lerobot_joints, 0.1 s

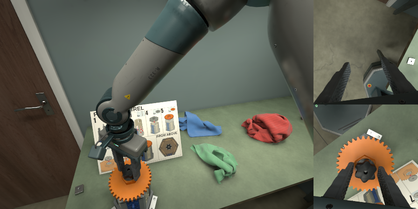R joints 139 -6 -127 119 -47 40 120, 402 68 200, 0 0 -100, 55 84 0, 54. L joints 129 88 -107 117 -79 109 -111, 403 540 268, 0 0 -100, 63 -78 0, 70. Torso joints 679. Base. Camera 143 -3 625, 84 -7 -54, -8 -100 0
{"right_j1.pos": 139.4, "right_j2.pos": -6.0, "right_j3.pos": -126.9, "right_j4.pos": 118.8, "right_j5.pos": -47.0, "right_j6.pos": 40.1, "right_j7.pos": 120.0, "right_grip.pos": 42, "left_j1.pos": 129.0, "left_j2.pos": 88.4, "left_j3.pos": -107.2, "left_j4.pos": 116.6, "left_j5.pos": -79.0, "left_j6.pos": 109.1, "left_j7.pos": -111.0, "left_grip.pos": 54, "t1.pos": 678.8, "forward.pos": 0.0, "left.pos": 0.0, "turn_left.pos": 0.0}

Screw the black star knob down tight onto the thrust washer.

{"right_j1.pos": 137.3, "right_j2.pos": -4.5, "right_j3.pos": -124.9, "right_j4.pos": 118.8, "right_j5.pos": -50.5, "right_j6.pos": 42.6, "right_j7.pos": 111.1, "right_grip.pos": 42, "left_j1.pos": 129.0, "left_j2.pos": 88.4, "left_j3.pos": -107.2, "left_j4.pos": 116.6, "left_j5.pos": -79.0, "left_j6.pos": 109.0, "left_j7.pos": -110.9, "left_grip.pos": 55, "t1.pos": 678.8, "forward.pos": 0.0, "left.pos": 0.0, "turn_left.pos": 0.0}
